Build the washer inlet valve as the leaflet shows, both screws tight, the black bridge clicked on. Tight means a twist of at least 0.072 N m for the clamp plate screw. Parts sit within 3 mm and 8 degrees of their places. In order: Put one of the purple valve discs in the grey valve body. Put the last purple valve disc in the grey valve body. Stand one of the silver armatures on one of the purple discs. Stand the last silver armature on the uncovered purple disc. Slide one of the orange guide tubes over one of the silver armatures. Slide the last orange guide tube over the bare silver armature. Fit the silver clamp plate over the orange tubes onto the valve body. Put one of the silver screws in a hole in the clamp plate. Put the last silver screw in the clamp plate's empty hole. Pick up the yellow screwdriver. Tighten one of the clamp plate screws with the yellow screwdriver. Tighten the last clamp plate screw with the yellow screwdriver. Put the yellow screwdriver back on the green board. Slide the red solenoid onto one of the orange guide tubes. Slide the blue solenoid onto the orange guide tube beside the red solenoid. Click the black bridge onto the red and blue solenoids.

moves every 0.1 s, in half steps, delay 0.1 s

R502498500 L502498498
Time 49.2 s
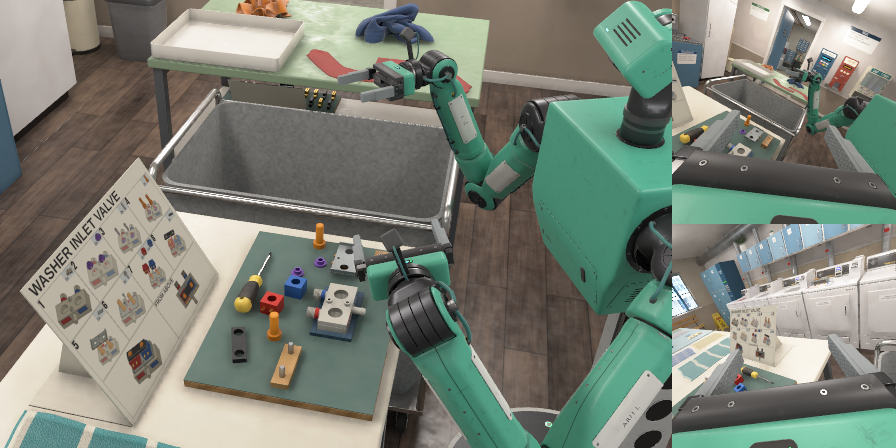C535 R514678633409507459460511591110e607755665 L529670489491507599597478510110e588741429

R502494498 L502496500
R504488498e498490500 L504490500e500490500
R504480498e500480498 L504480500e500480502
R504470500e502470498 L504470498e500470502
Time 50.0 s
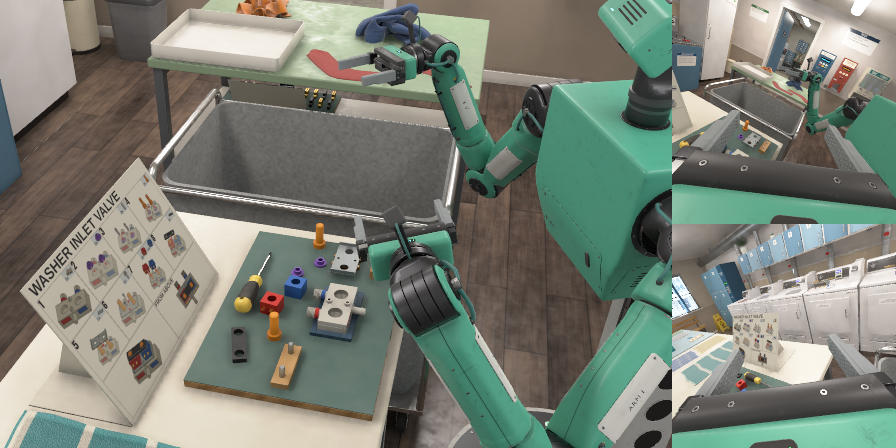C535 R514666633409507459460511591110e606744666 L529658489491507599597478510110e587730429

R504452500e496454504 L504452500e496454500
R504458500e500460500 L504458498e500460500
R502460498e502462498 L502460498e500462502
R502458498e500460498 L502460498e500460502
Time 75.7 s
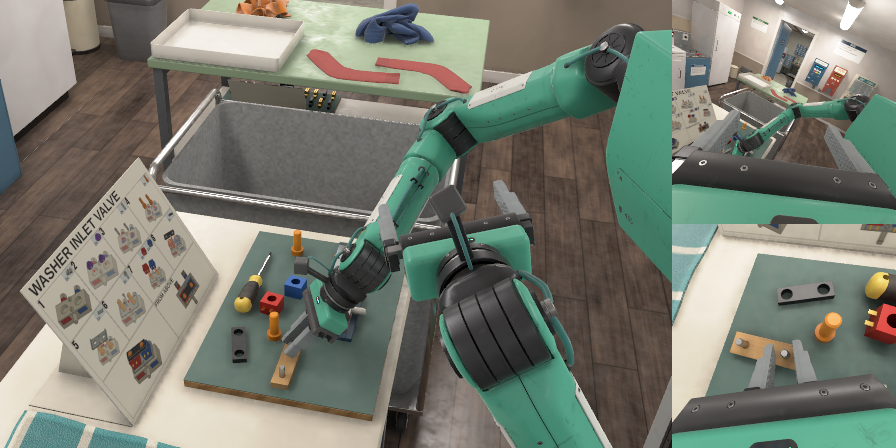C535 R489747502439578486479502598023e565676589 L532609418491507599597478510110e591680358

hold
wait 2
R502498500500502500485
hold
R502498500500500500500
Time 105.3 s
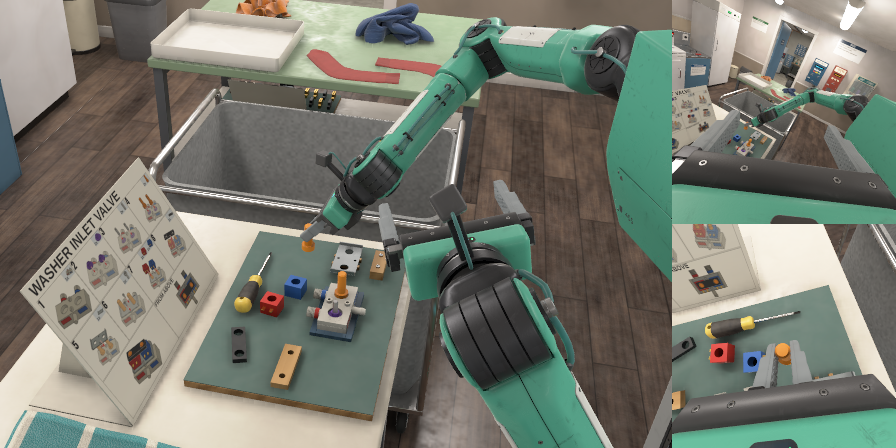C535 R496726559439578514523501597016e583646619 L532609418491507599597478510110e591680358

R538462398500480500500
R538474396500480500500
R540494396500482500500
R538514404500484500500
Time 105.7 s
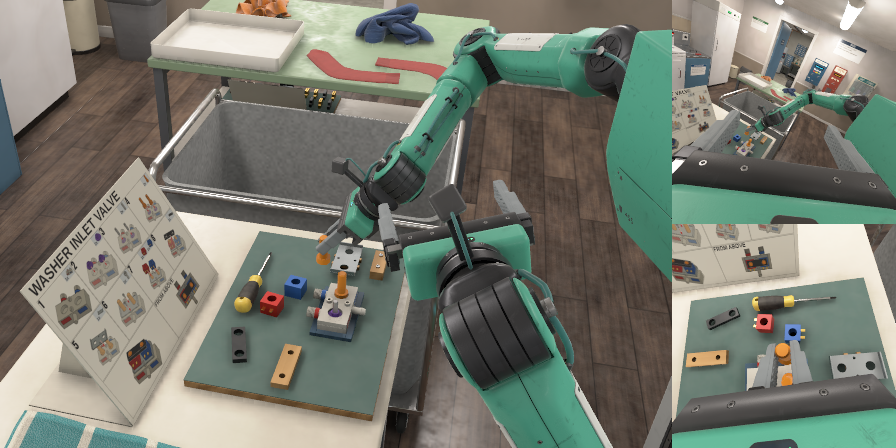C535 R504719537438578505509501600016e579654614 L532609418491507599597478510110e591680358

R526532436500490500500
R512542470500496500500
R506532492
R504514498
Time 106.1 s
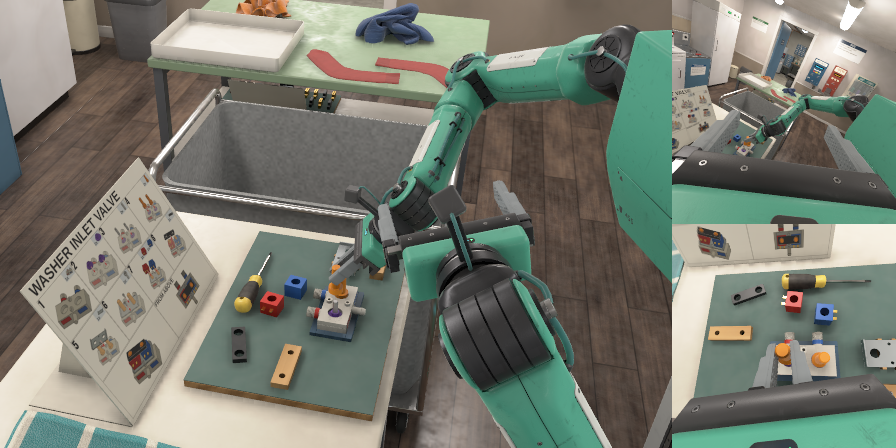C535 R508726526438578501503501600016e578662609 L532609418491507599597478510110e591680358

hold
hold
hold
R502500500
R502506500
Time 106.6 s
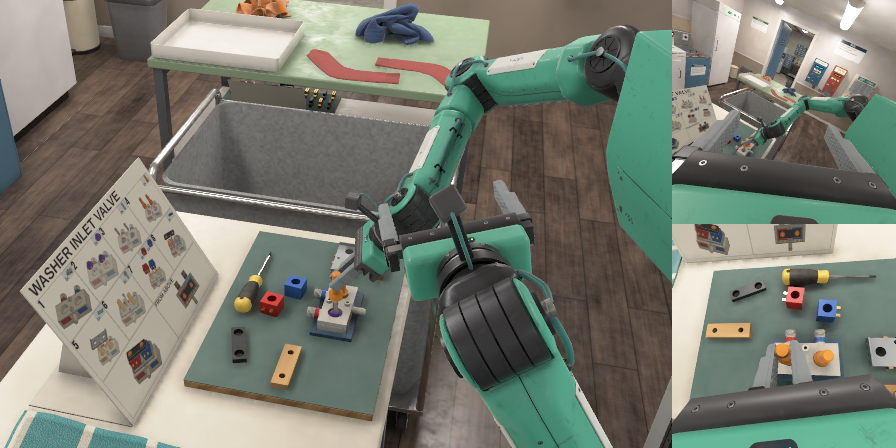C535 R508727526438578501503501600016e578662609 L532609418491507599597478510110e591680358

R502510500500498502500
R502508500
R502508500
R502510498
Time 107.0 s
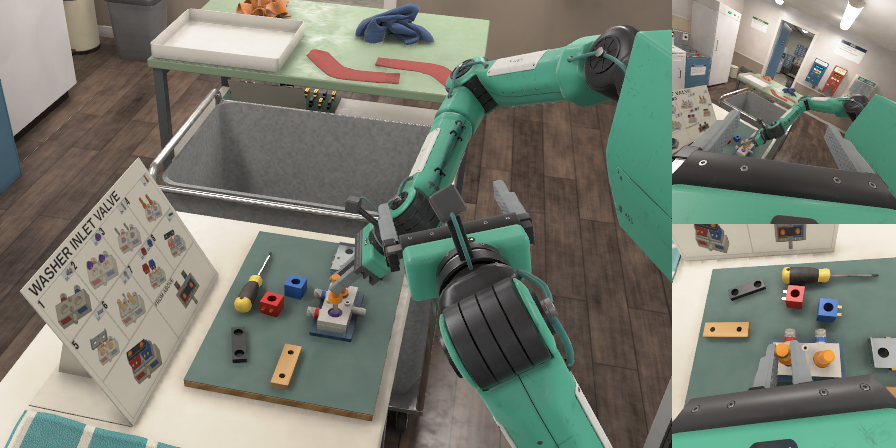C535 R508730526437578500502501600016e578663609 L532609418491507599597478510110e591680358

R504510498
R504510500
R502510500
R502508500
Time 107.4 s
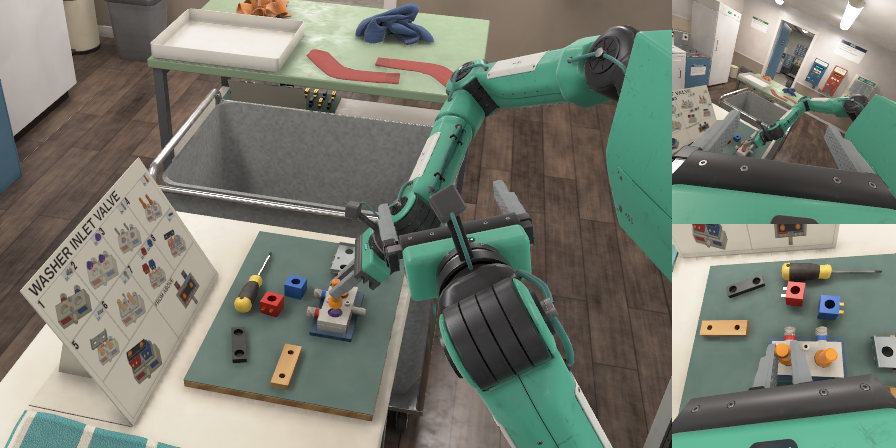C535 R508732526437578500502501600016e578664608 L532609418491507599597478510110e591680358

R504508500
R502508500
R502510500
R502510500
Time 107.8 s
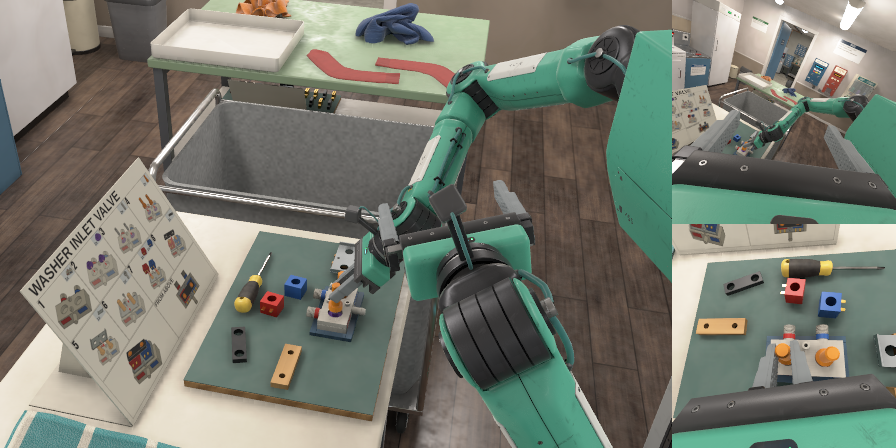C535 R509735526437578500502501600016e579665608 L532609418491507599597478510110e591680358

R502508500
R502508500
R502508500
R502510500
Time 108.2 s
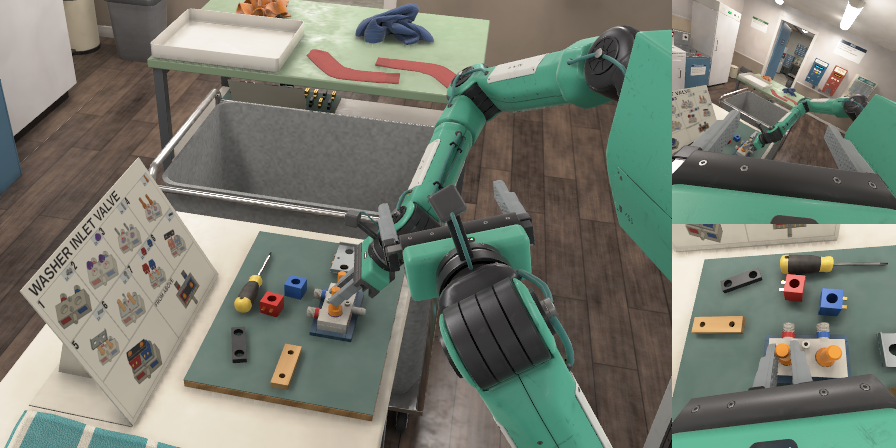C535 R509737526437578500502501600016e579666608 L532609418491507599597478510110e591680358

R502508498
hold
hold
R502500500498500500510
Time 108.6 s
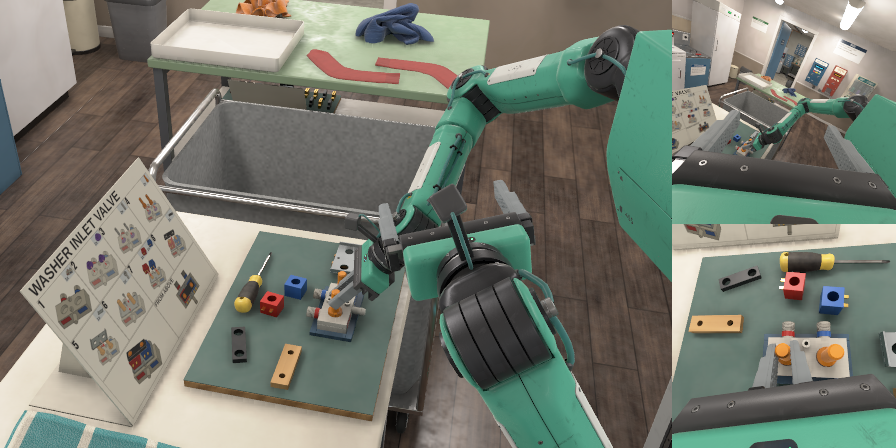C535 R509738526437578501502501600016e579666607 L532609418491507599597478510110e591680358

R502500500498500500508
R502500500500500500500
hold
hold
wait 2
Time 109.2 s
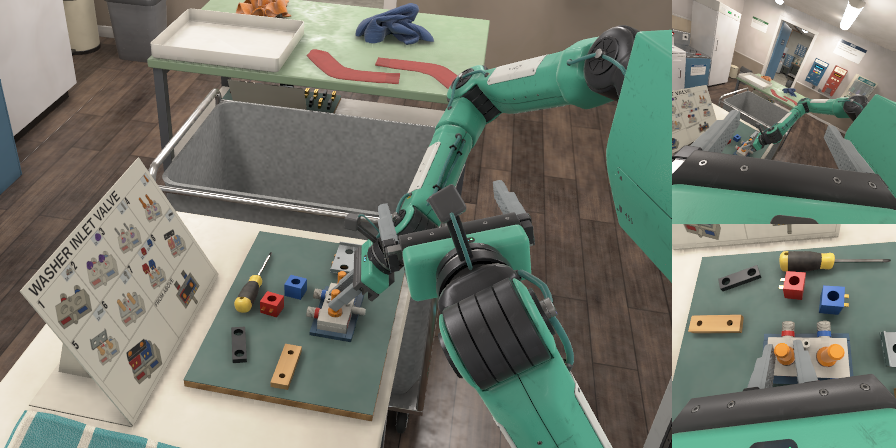C535 R509738526437578500502502600024e579666607 L532609418491507599597478510110e591680358

R502482500
R502464500
R502454500
R502452500
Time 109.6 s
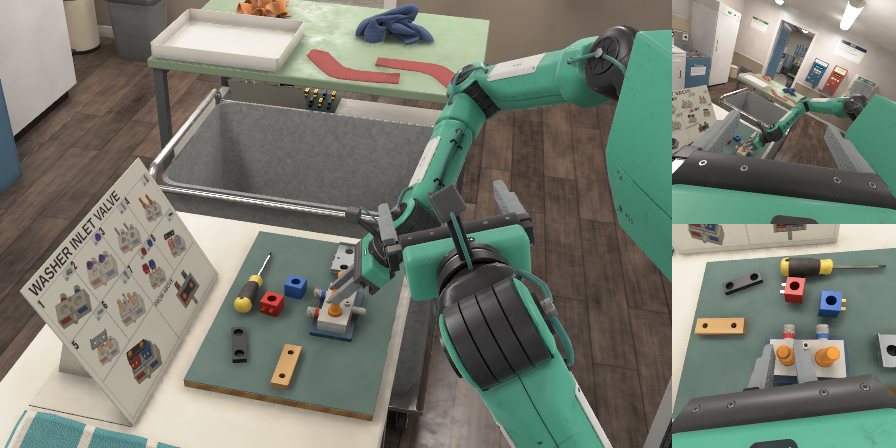C535 R509732526437578500502502600024e579664609 L532609418491507599597478510110e591680358

R502466498
hold
hold
hold
R504474510500502500540
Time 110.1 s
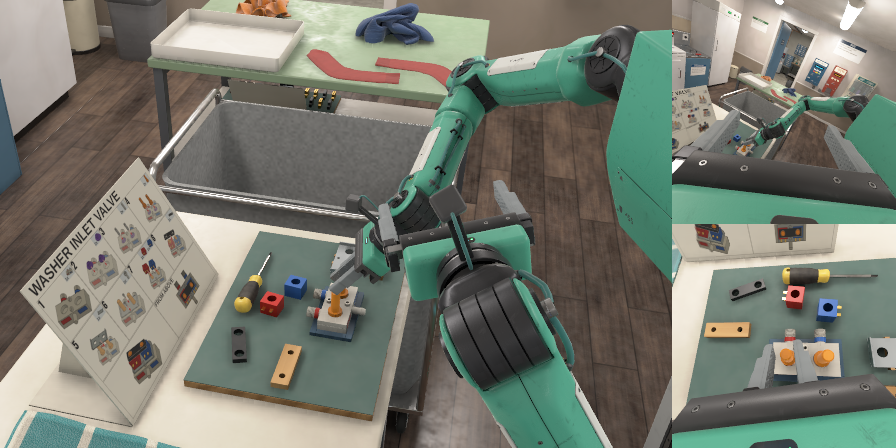C535 R509728526437578500502502600024e578662609 L532609418491507599597478510110e591680358

R506454526500502500540
R508460560500506498540
R512480592500510498540
R516502608500510498540
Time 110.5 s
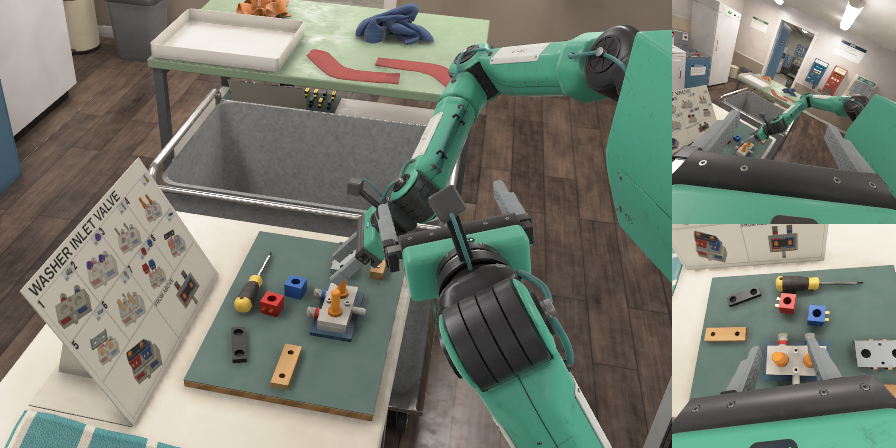C535 R509722535438578502506502600076e583650617 L532609418491507599597478510110e591680358

R516518610500510498523
R514530608500512498500
R514540604500512498500
R514552594500510498500
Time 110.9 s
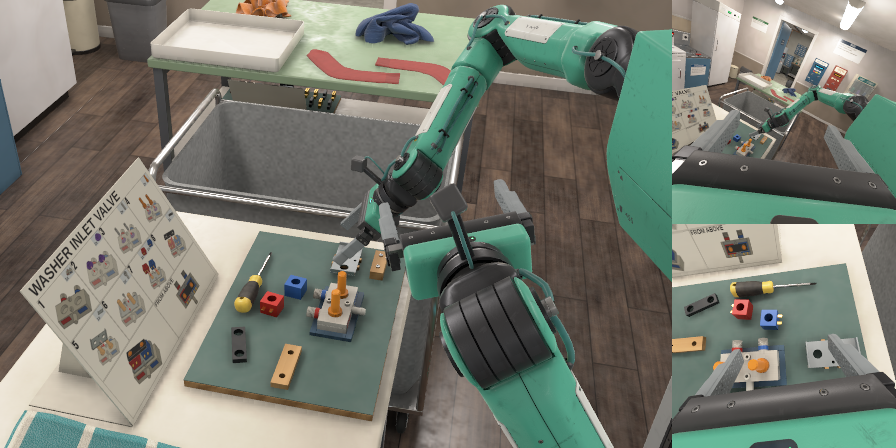C535 R512727559440579507514502599110e591636624 L532609418491507599597478510110e591680358

R514562582500508498500
R510562552
R506552522
R504532504
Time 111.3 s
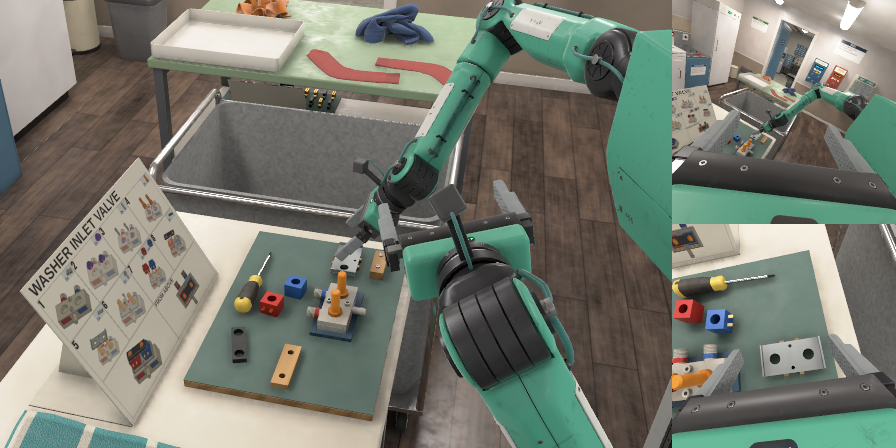C535 R514740574441580510519502598110e592637625 L532609418491507599597478510110e591680358

R504512500
R502502498
hold
hold
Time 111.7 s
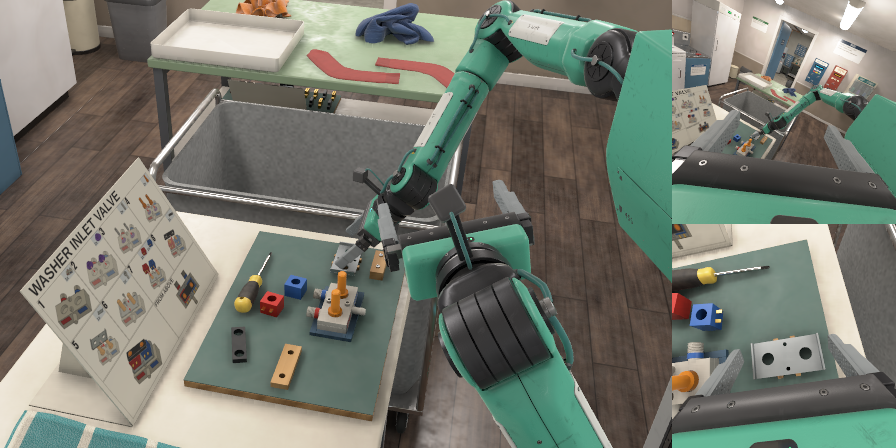C535 R514744574441580510519502598110e592639624 L532609418491507599597478510110e591680358

hold
R504508498500502500500
R506520496
R506524496
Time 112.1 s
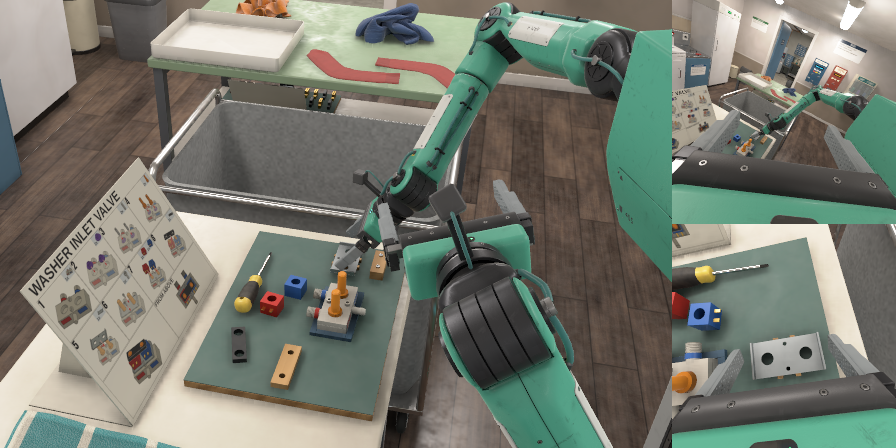C535 R515746574441580510520502598110e592641624 L532609418491507599597478510110e591680358

R504522498
R502514500
R502504500
hold
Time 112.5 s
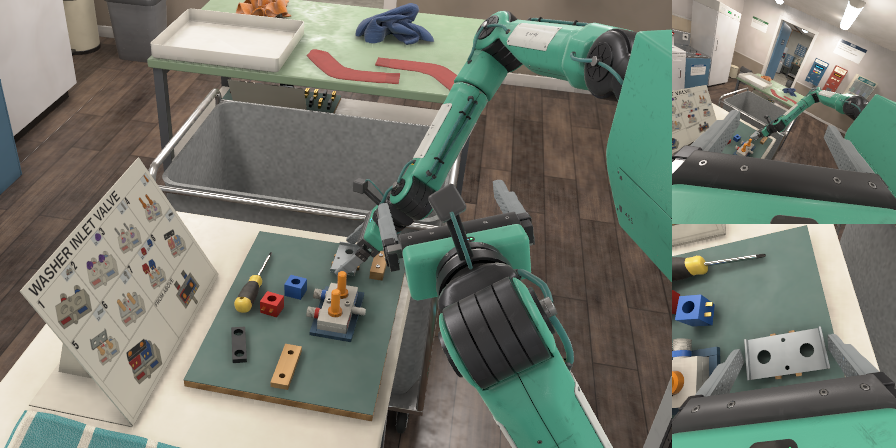C535 R515750574441580510520502598110e592644623 L532609418491507599597478510110e591680358

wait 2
R502498498502500500486
hold
R502498498500500500500
R502498498500500500493
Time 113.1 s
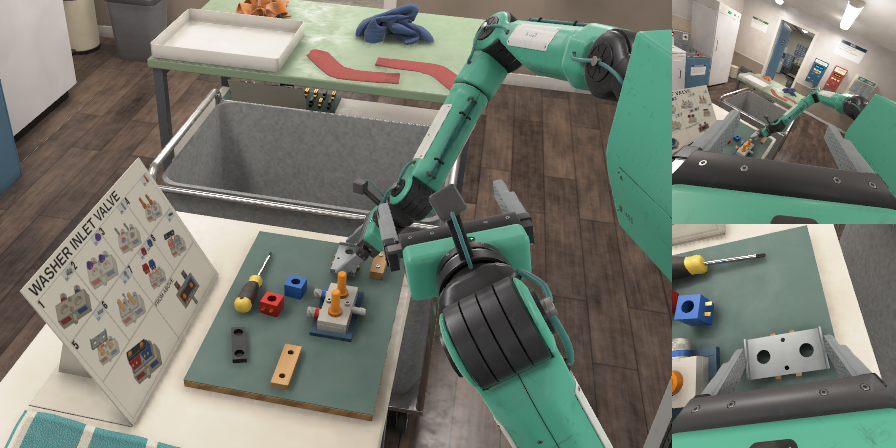C535 R515750574441580511520501598100e591644623 L532609418491507599597478510110e591680358

hold
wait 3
R502470496
R502442488
R498420468
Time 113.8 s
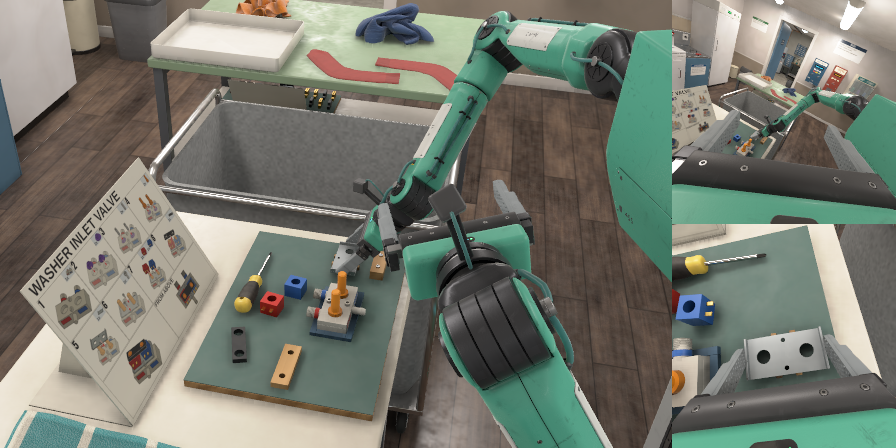C535 R514746573441580511520501598100e592640624 L531609418491507599597478510110e591680358

R496414444
R494418424
R492428414
R490440404498500500500e464540476
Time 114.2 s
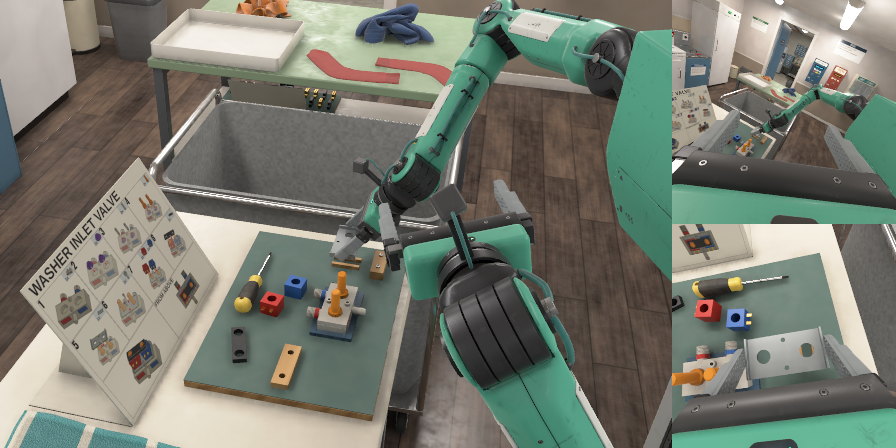C535 R513729560441580511520501598100e589640623 L532609418491507599597478510110e591680358

R490452400
R492476396
R494504402500502500500
R496528434
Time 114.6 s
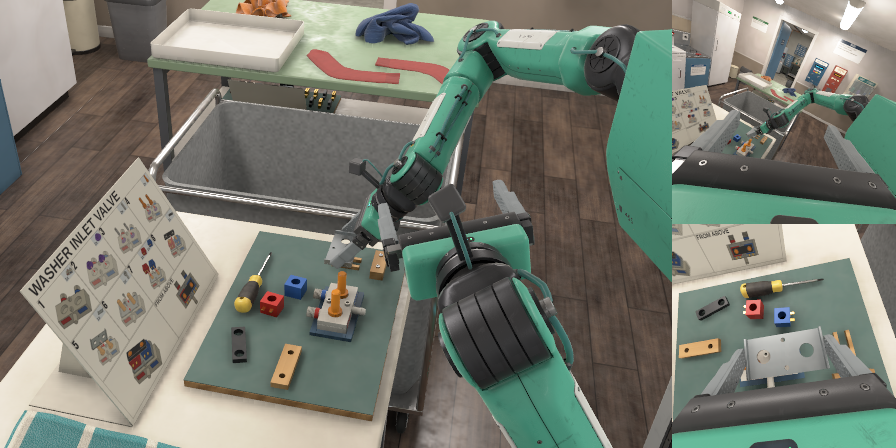C535 R511721539442580510520502598100e579655614 L532609418491507599597478510110e591680358

R500542470
R502532492
R504514498
R502502500
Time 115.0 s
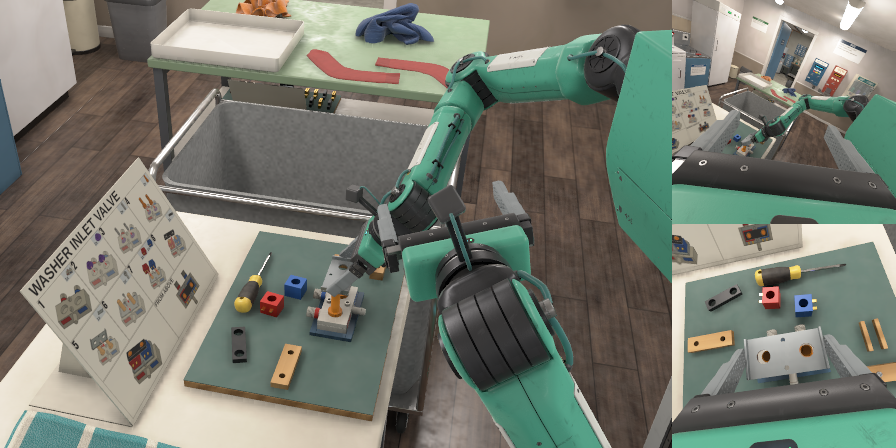C535 R510728533442580511520501598100e578661610 L532609418491507599597478510110e591680358

hold
hold
hold
R502504502500498502500
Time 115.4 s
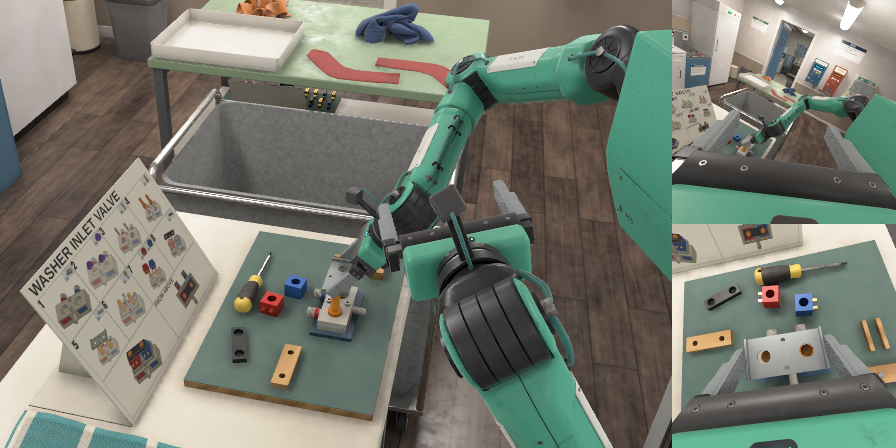C535 R510728532442581511520502598100e578661610 L532609418491507599597478510110e591680358

R502512502500498504500
R502520502500500504500
R502524500
R504536500
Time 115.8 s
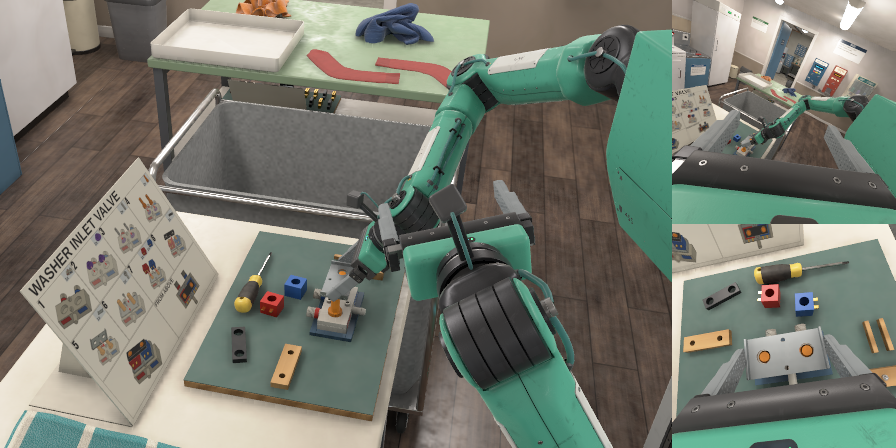C535 R510732533440579510520502598100e579662609 L532609418491507599597478510110e591680358

R504544498
R504540498
R504530500
R504516500
